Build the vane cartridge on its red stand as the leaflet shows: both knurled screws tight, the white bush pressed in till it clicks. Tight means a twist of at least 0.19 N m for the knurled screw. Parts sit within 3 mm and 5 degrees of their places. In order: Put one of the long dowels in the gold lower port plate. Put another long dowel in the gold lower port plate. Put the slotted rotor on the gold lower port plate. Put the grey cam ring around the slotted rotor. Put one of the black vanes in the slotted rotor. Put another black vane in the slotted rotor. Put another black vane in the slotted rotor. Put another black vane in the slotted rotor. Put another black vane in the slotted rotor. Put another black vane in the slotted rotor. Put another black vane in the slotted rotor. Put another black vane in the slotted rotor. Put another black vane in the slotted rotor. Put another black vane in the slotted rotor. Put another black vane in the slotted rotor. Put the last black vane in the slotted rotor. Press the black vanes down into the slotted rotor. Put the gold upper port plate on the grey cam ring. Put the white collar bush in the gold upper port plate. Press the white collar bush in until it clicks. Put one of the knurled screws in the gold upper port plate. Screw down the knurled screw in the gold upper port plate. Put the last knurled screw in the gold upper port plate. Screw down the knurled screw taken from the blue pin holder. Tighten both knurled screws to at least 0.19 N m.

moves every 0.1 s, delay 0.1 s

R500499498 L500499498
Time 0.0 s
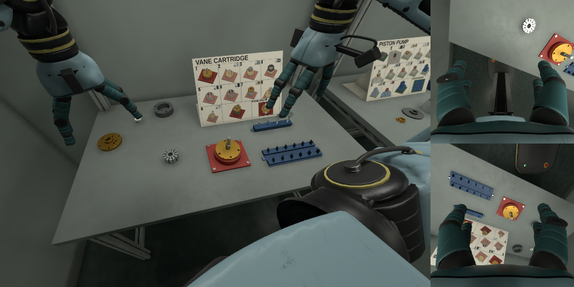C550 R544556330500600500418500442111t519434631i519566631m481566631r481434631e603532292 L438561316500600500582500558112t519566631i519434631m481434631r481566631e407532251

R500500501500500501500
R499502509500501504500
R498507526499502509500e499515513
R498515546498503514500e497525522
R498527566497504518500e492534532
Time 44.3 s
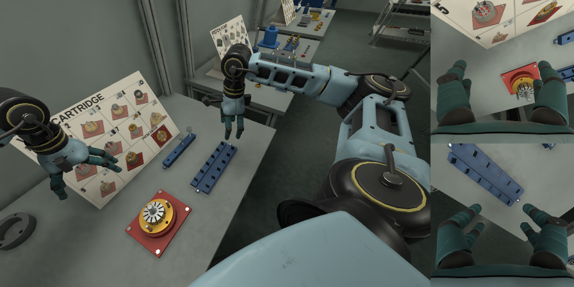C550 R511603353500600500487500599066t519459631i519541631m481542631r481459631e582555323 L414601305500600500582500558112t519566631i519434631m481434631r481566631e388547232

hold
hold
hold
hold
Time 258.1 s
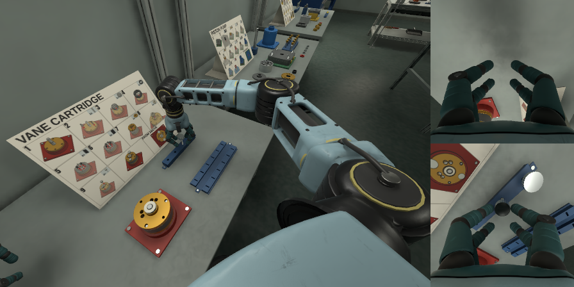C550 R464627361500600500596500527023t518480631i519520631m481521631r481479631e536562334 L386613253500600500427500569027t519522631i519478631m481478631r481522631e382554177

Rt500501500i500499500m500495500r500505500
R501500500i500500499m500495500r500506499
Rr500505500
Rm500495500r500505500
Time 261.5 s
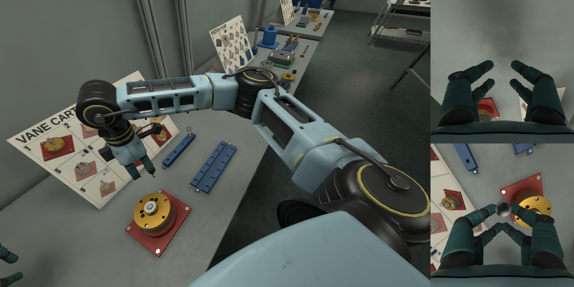C550 R446603312500600501562500421018t518484631i519519631m481505630r481494630e518554331 L386613253500600500427500569027t519522631i519478631m481478631r481522631e382554177

R490504465499523500500
R495509479500516500500 L502499500
R499508490500509501500
R500504496
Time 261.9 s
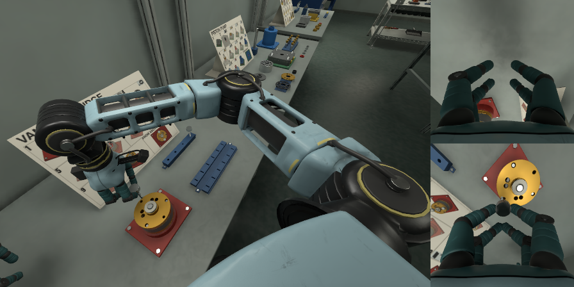C550 R441602295501600501529500404018t518484631i519519631m481505630r481494630e510555327 L386613254500600500427500569027t519522631i519478631m481478631r481522631e382554177

hold
hold
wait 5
R502500501
hold
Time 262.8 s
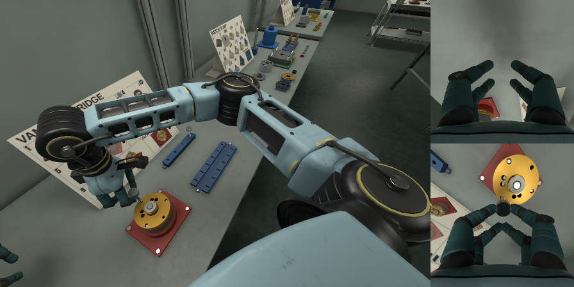C550 R440604294500600500525500403018t518484631i519519631m481505630r481494630e509555326 L386613253500600500427500569027t519522631i519478631m481478631r481522631e382554177

hold
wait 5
R501499500499500499500
R500500500497500498500
R499500500497500497500
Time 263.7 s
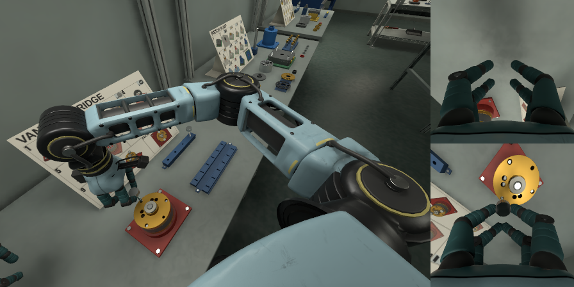C550 R440604295500600500525500403018t518484631i519519631m481505630r481494630e510555326 L386613253500600500427500569027t519522631i519478631m481478631r481522631e382554177

hold
R500501500
R501503500
R502505499
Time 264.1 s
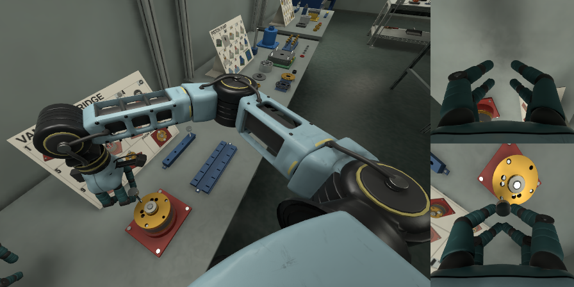C550 R440604295503600498525497403018t518484631i519519631m481505630r481494630e509556326 L386613253500600500427500569027t519522631i519478631m481478631r481522631e382554177

R502506499
R501506500
R501507500
R501507500
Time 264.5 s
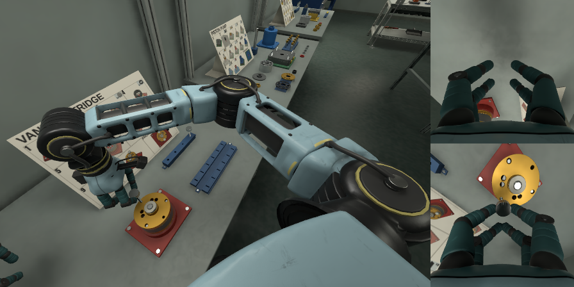C550 R440606295503600498525497403018t518484631i519519631m481505630r481494630e509557326 L386613253500600500427500569027t519522631i519478631m481478631r481522631e382554177

R502506499
R502506500t500509497i500482493
R502506500
R501506500
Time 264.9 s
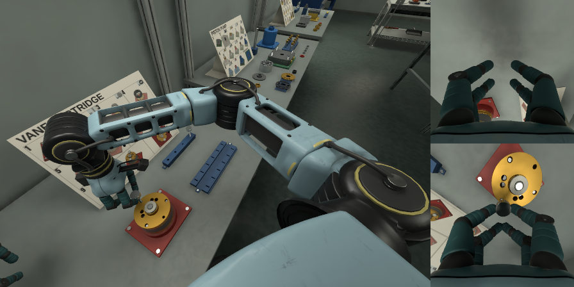C550 R440608295503600498525497403018t518484631i519519631m481505630r481494630e509558326 L386613253500600500427500569027t519522631i519478631m481478631r481522631e382554177

R501506499
R501506499
R502506499
R502506500
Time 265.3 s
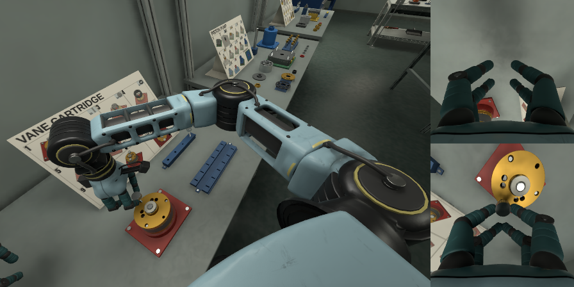C550 R440611295503600498525497403019t518484631i519519631m481505630r481494630e509559326 L386613253500600500427500569027t519522631i519478631m481478631r481522631e382554177

R502507500
R502507500
R501506499
R501506499
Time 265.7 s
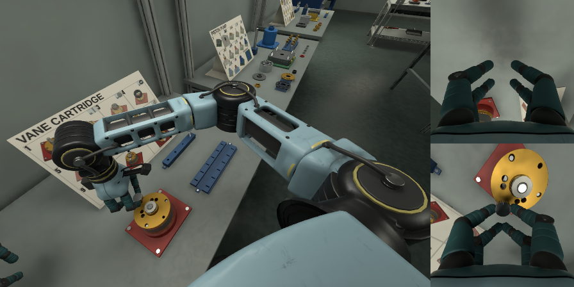C550 R440613295503600498526497403019t518484631i519519631m481505630r481494630e509560326 L386613253500600500427500569027t519522631i519478631m481478631r481522631e382554177

R501506499
R502505500
hold
R502501499
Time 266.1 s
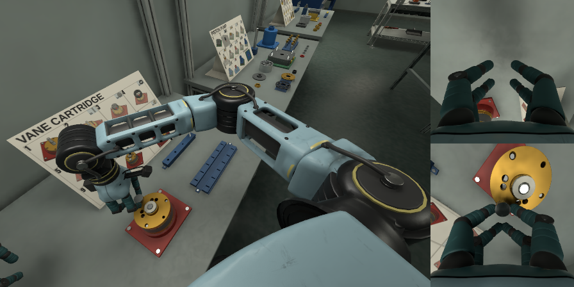C550 R440615295503600498526497403019t518483631i519518631m481505630r481494630e509561325 L386613253500600500427500569027t519522631i519478631m481478631r481522631e382554177

hold
hold
R502500503501521501500
R503500506503542502500
R504500509503559502500
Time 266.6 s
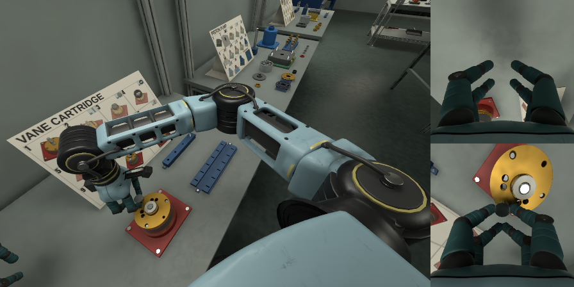C550 R440616295503600498521497402018t518483631i519518631m481505630r481494630e509561325 L386613253500600500427500569027t519522631i519478631m481478631r481522631e382554177

R506500509502564501500
R507500509501565500500
R509500508500562500500
R508500505500544500500
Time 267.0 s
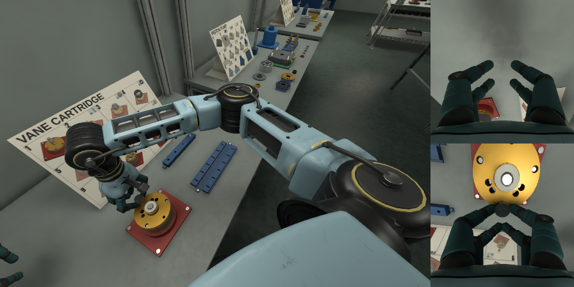C550 R441616298500600500453500412018t518483631i519518631m481505630r481494630e512562327 L386613253500600500427500569027t519522631i519478631m481478631r481522631e382554177

R506500502500524500500
hold
hold
hold
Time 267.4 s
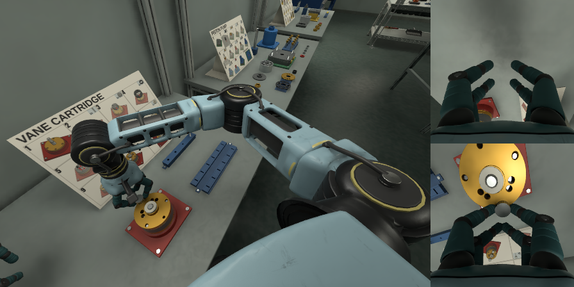C550 R442616299500600500423500436018t518483631i519518631m481505630r481494630e513563327 L386613253500600500427500569027t519522631i519478631m481478631r481522631e382554177

R502499500
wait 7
Ri499484494m500488494r500513494
Rt500505498i500492497m500494497r500506497
Rt500499500i500501500m500501500r500499500
Rt500497500i500502500m500502500r500498500
Rt500495500i500504500m500504500r500496500
Rt500493500i500506500m500513500r500488500
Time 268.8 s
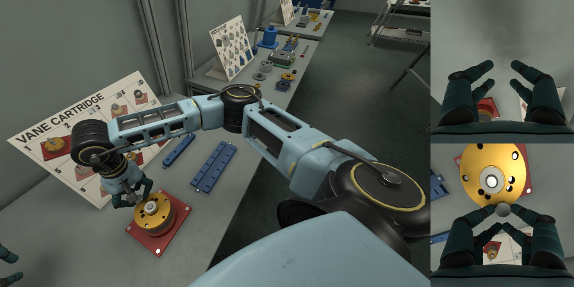C550 R442616300500600499423500436022t518482631i519521631m481507630r481492630e513563327 L386613253500600500427500569027t519522631i519478631m481478631r481522631e382554177

Rt500497500i500507500m500513501r500487501
Ri500502500m500511501
Ri500497500m500506501
R498500503t501501500r500497500
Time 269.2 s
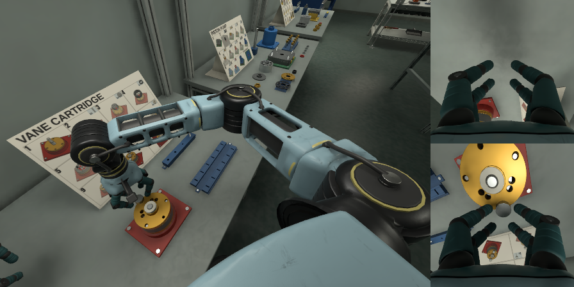C550 R442616300500600500423500436033t518477631i519526631m481519631r481480631e513563327 L386613253500600500427500569027t519522631i519478631m481478631r481522631e382554177

R495500507m500502500
R491500512
R488500515
R490500514
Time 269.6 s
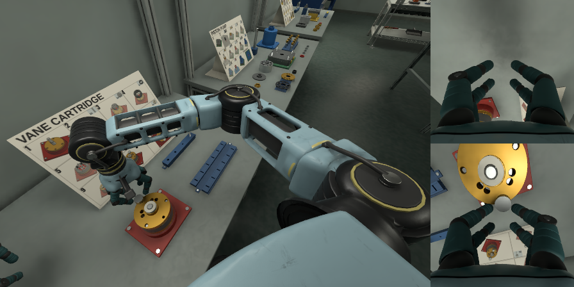C550 R439616302501600499423500436028t519478631i519522631m481522631r481478631e512562327 L386613253500600500427500569027t519522631i519478631m481478631r481522631e382554177

hold
hold
hold
R500499500501498500500t500501500m500499500r500501500
R495497498500491500500t500505500i500496500m500495500r500504500
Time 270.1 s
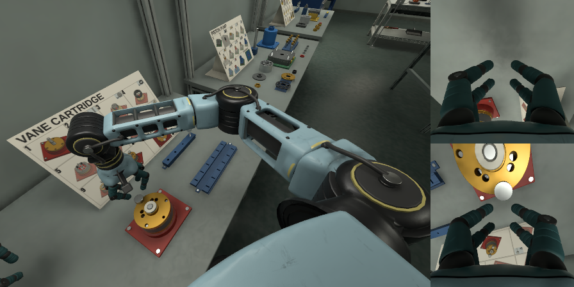C550 R437616305501600499423500436028t519478631i519522631m481522631r481478631e511562326 L386613253500600500427500569027t519522631i519478631m481478631r481522631e382554177

R490496496500481500500
R489496493500474501500t500505500i500496500m500495500r500504500
R491498490500473501500t500505500i500496500m500495500r500504500
R493499486500481501500t500505500i500496500m500495500r500504500
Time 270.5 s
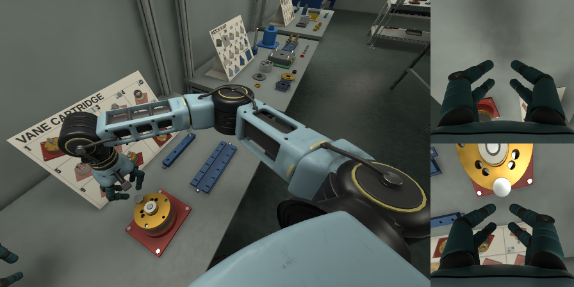C550 R434615304501600500435500424020t519483631i519519631m481518631r481482631e508561325 L386613253500600500427500569027t519522631i519478631m481478631r481522631e382554177

R493499483500490500500t500505500i500496500m500495500r500504500
R495500480t500505500i500496500m500495500r500504500
R497501478t500505500i500496500m500495500r500504500
R499501483t500505500i500496500m500495500r500504500
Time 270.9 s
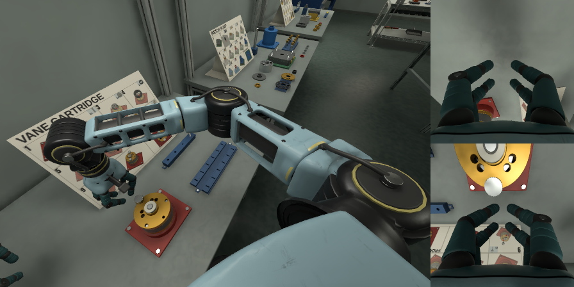C550 R431615299501600500449500414009t519489631i519515631m481512631r481486631e504561322 L386613253500600500427500569027t519522631i519478631m481478631r481522631e382554177

Rt500505500i500496500m500495500r500504500
Rt500504500i500496500m500495500r500504500
Ri500496500r500504500
Ri500499500m500499500r500501500
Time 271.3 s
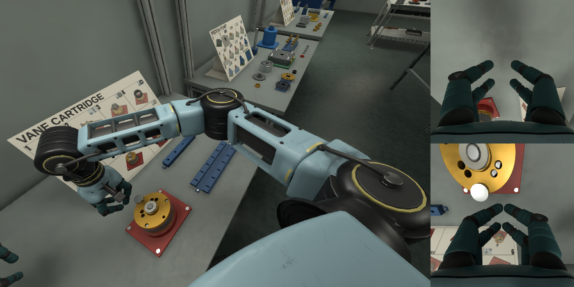C550 R431615295501600500449500414000t519495631i519510631m481507631r481491631e503561321 L386613254500600500427500569027t519522631i519478631m481478631r481522631e382554177

Rt500505498i500493497m500493497r500507497
Rt500511495i500485493m500485492r500515493
Rt500516492i500478488m500477487r500522488
Rt500515491i500478487m500478486r500522487
Ri500478488
Rm500478487
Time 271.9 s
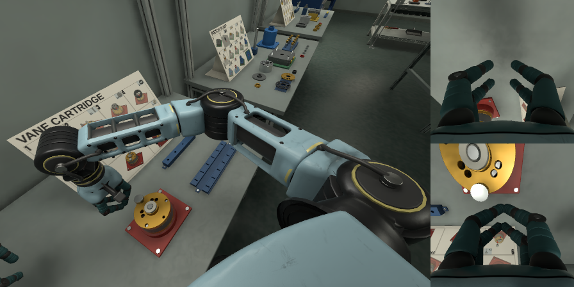C550 R431615295501600500449500414000t519498630i519508630m481504630r481493630e503561321 L386613254500600500427500569027t519522631i519478631m481478631r481522631e382554177

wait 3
R520498491
R536498484
R536498489
R521498500
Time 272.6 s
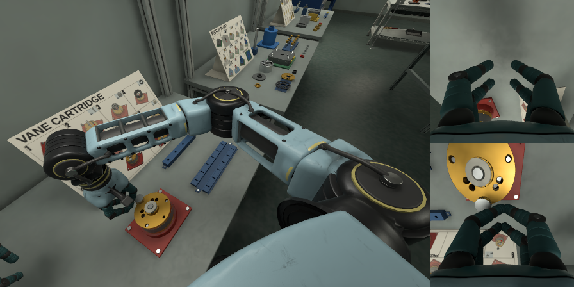C550 R436615293500600500449500414000t519498630i519508630m481504630r481493630e506562323 L386614254500600500427500569027t519522631i519478631m481478631r481522631e382554177

R501499507500500500500
R489500509
R488500511t499513493
R492501518i500477487
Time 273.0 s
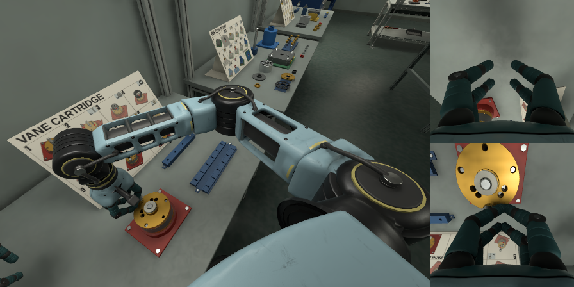C550 R438614293500600500449500414000t520499629i519508631m481504630r481493630e508562325 L386613254500600500427500569027t519522631i519478631m481478631r481522631e382554178

R502501524
R511502528
R519502525
R525502517
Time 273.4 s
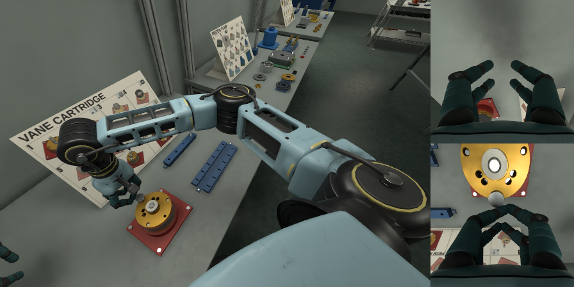C550 R438614301500600500448500414000t517503628i519512631m481504630r481493630e511561326 L386614254500600500427500569027t519522631i519478631m481478631r481522631e383554178

R526502503
R527502492
R528501488
R521500491t500515492i500480489
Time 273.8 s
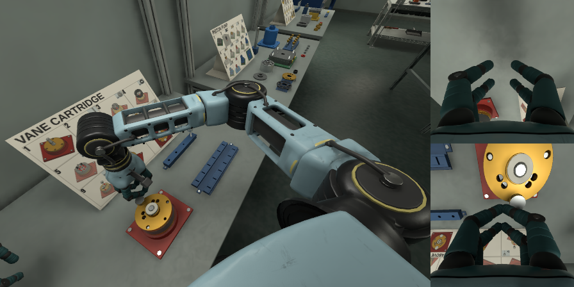C550 R445614302500600500448500415000t518496631i519505629m481504630r481493630e517561327 L387614253500600500427500569027t519522631i519478631m481478631r481522631e383553175

R494502507
R469502519i500478487
R455502498
R457503466
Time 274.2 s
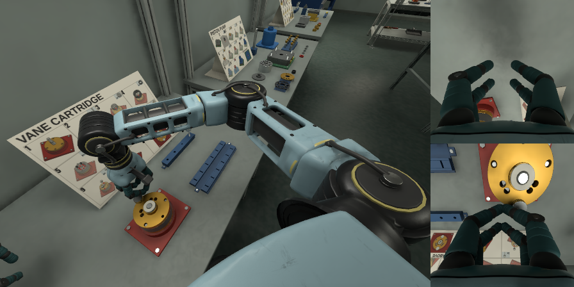C550 R441615306500600500449500414000t518497630i519507630m481504630r481493630e515561329 L385613254500600500427500569027t519522631i519478631m481478631r481522631e381554177

R488500450
R520497456
R530497479
R520499499
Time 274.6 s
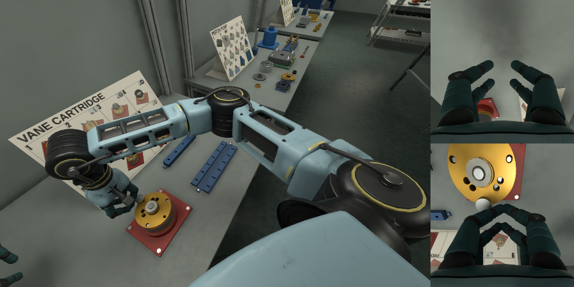C550 R438615292500600501449501414000t518497630i519508631m481504630r481493630e507562324 L386614254500600500427500569027t519522631i519478631m481478631r481522631e383554178

R501500509
R489500509
R487500512
R492501517
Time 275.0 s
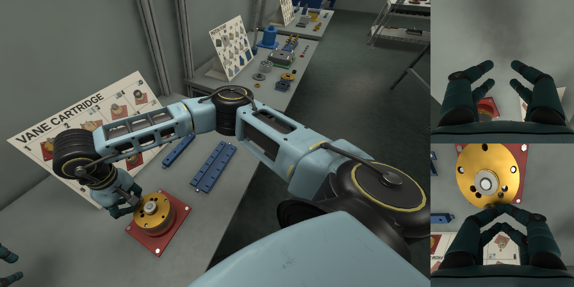C550 R438615293500600500449500414000t519499629i519509631m481504630r481493630e508562325 L385613254500600500427500569027t519522631i519478631m481478631r481522631e381554177

R502501524
R512501527t500511494
R519501524
R525502516t501507496
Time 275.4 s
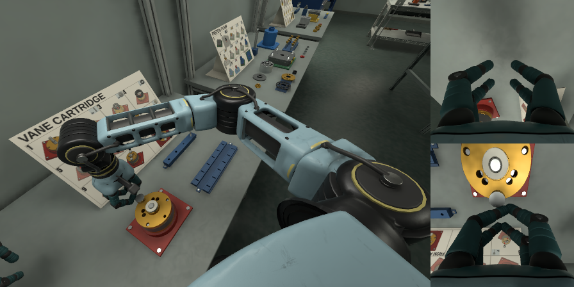C550 R438614301500600500448500414000t517504627i519513632m481504630r481493630e510561326 L386614254500600500427500569027t519522631i519478631m481478631r481522631e383554178

R526503503
R527502493
R529501488
R525501490t500513493i500478488
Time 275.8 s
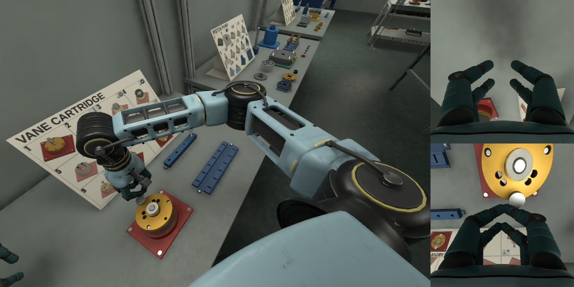C550 R444615302500600500447500415000t518496630i519506630m481504630r481493630e517561327 L387614253500600500427501569027t519522631i519478631m481478631r481522631e384553175

R498502504
R469501517
R454502498
R456502467
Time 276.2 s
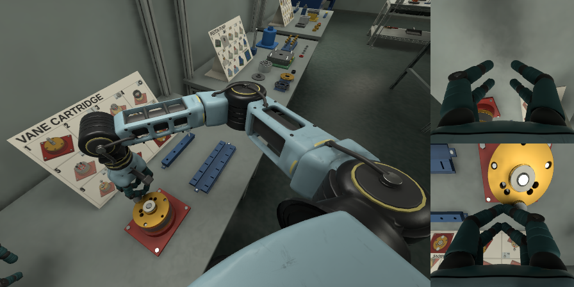C550 R440615306500600500449500414000t518497630i519507631m481504630r481493630e514562329 L385613254500600500427500569027t519522631i519478631m481478631r481522631e381554178

R487501450i500478487
R520497456
R530497479
R520499499
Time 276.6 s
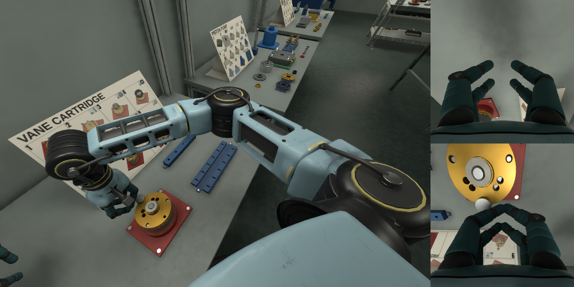C550 R438615292500600501449501414000t518498630i519508631m481504630r481493630e507562324 L386614254500600500427500569027t519522631i519478631m481478631r481522631e383554178

R501500509
R489501509
R487500512
R492500517
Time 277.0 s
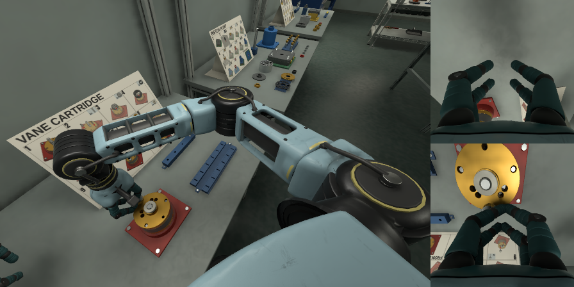C550 R438615293500600500449500414000t519500629i519510631m481504630r481493630e508562325 L386613254500600500427500569027t519522631i519478631m481478631r481522631e382554178

R503501524
R512501527
R520501523
R524502516t501506496i500472485
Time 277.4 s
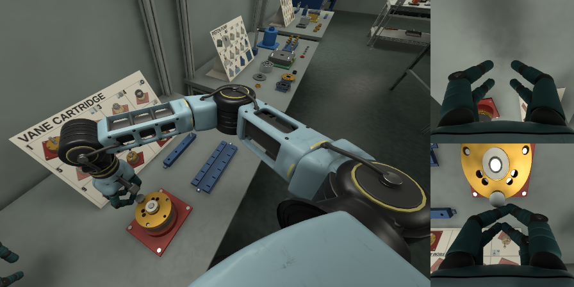C550 R438615301500600500448500414000t517504627i519513632m481504630r481493630e510562326 L386614254500600500427500569027t519522631i519478631m481478631r481522631e383554178

R526502503t502507496
R527502493
R530501489
R507497496500500501500i500474486 B500500500
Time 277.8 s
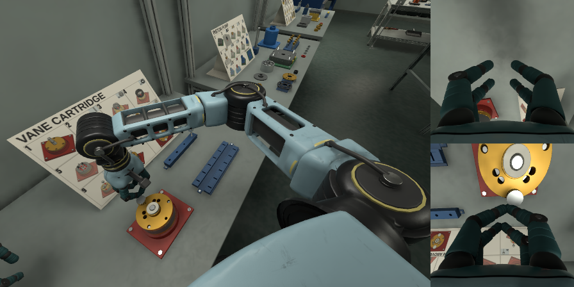C550 R443615303498600501446500416000t518500629i519509631m481504630r481493630e518561327 L388614253501600500427501569027t519522631i519478631m481478631r481522631e385553175

R499496496t500514493i500479488
hold
R489501501501500500500
hold
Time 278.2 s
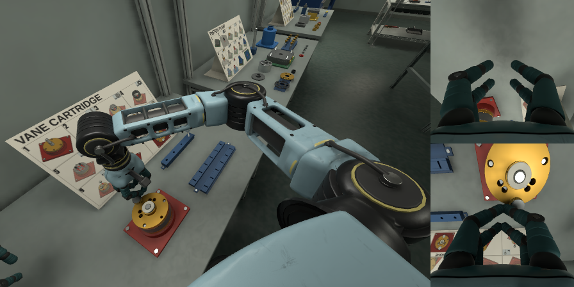C550 R441614304498600501447499415000t518497630i519506630m481504630r481493630e514562329 L385613253500600500427500569027t519522631i519478631m481478631r481522631e380554177

Rt500515492
hold
hold
R503499498
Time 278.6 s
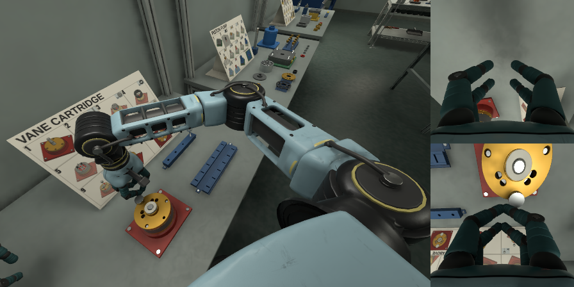C550 R441614304498600501447500415000t518497630i519507631m481504630r481493630e515561328 L386613253500600500427500569027t519522631i519478631m481478631r481522631e382554176

R504498499
hold
hold
hold
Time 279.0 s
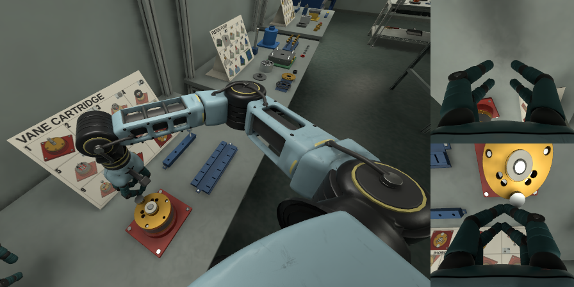C550 R441614305497600501447500415000t518498630i519508631m481504630r481493630e515561328 L386613253500600500427500569027t519522631i519478631m481478631r481522631e382554177

hold
hold
R502499500
hold
R502499501
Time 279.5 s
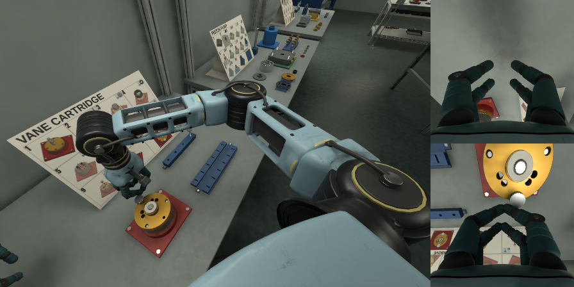C550 R441614305497600502446500416000t518498629i519508631m481504630r481493630e515561328 L386613253500600500427500569027t519522631i519478631m481478631r481522631e382554177

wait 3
R501499500
R501499501
hold
hold
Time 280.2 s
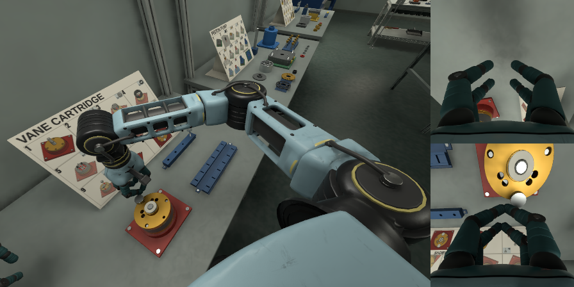C550 R441614305498600501446500416000t518499629i519509631m481504630r481493630e515561329 L386613253500600500427500569027t519522631i519478631m481478631r481522631e382554177

R502499500
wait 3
R501499500
R501499501
hold
hold
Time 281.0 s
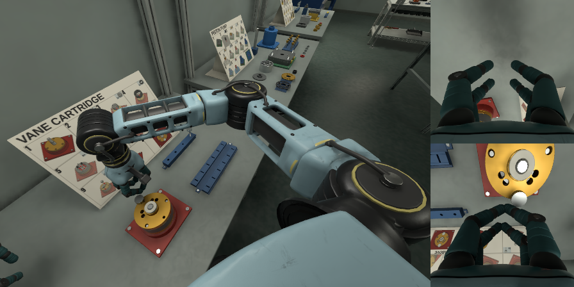C550 R441613306498600501446500416000t518499629i519509631m481504630r481493630e516561329 L386613253500600500427500569027t519522631i519478631m481478631r481522631e382554177

hold
R502499500
R502499501
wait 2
R501499500
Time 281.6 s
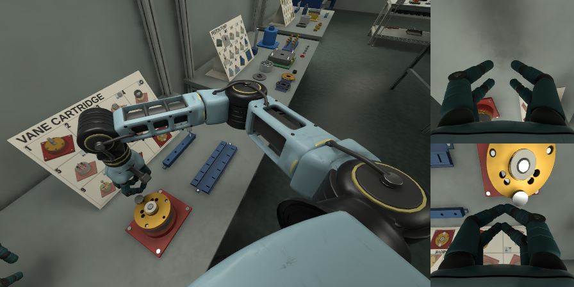C550 R441613306498600501446500416000t518499629i519509631m481504630r481493630e516561329 L386613253500600500427500569027t519522631i519478631m481478631r481522631e382554177

hold
hold
hold
R502499501
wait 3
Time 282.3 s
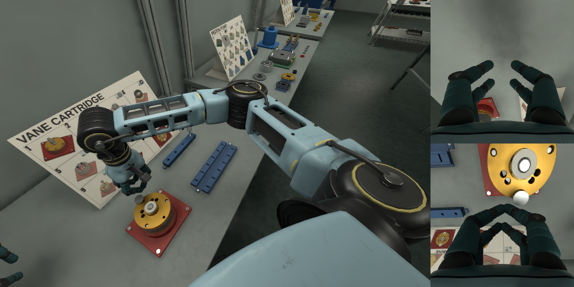C550 R442613306498600501447500416000t518499629i519509631m481504630r481493630e516561329 L386613253500600500427500569027t519522631i519478631m481478631r481522631e382554177

hold
R501499500
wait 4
R502499501
hold
hold
R501499500
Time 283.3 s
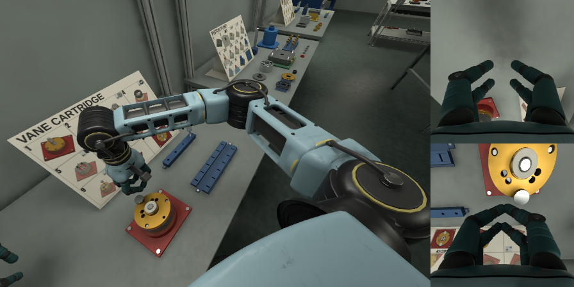C550 R442613307498600501447500416000t518499629i519509631m481504630r481493630e516561329 L386613253500600500427500569027t519522631i519478631m481478631r481522631e382554177

R501499500
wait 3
R502499501
hold
hold
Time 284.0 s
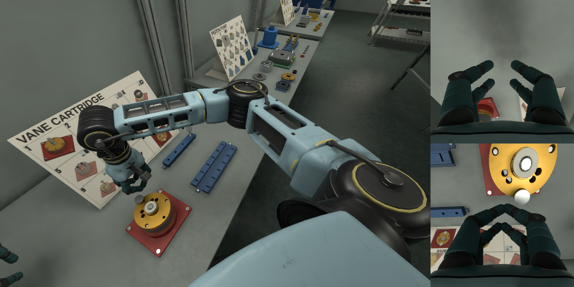C550 R442613307498600501447500416000t518499629i519509631m481504630r481493630e516561329 L386613253500600500427500569027t519522631i519478631m481478631r481522631e382554177

R501499500
hold
hold
R501499500
hold
R502499501
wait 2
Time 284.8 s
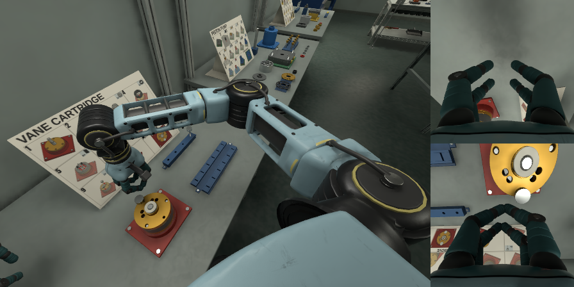C550 R441612307498600501447500416000t518499629i519509631m481504630r481493630e516560329 L386613253500600500427500569027t519522631i519478631m481478631r481522631e382554177

hold
hold
R501499500
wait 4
R502499501
hold
